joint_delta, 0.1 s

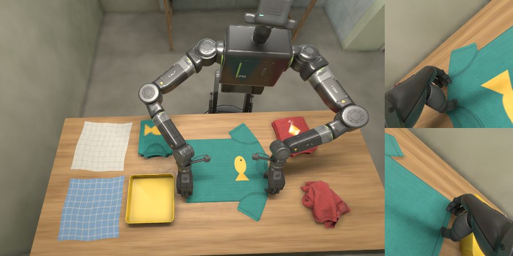R joints 77 50 -88 88 55 -50 44, 590 -261 26, 0 0 -100, 99 12 0, 45, tips 15 17 124, 21 77 125, 4 77 125, -12 78 122, -28 80 109. L joints 89 32 -106 99 44 -67 89, 545 119 30, 0 0 -100, -99 -11 0, 45, tips 15 -17 124, 21 -77 126, 4 -77 126, -12 -78 122, -28 -79 109. Torso joints 268. Base. Camera 758 -221 1074, -42 -4 -91, -9 100 -1

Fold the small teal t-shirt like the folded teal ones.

R495499500497495505502501t500500500i500500500m500500500r500500500l500501500 L497497492496493507507500t500500500i501500500m500500500r500500500l500499500
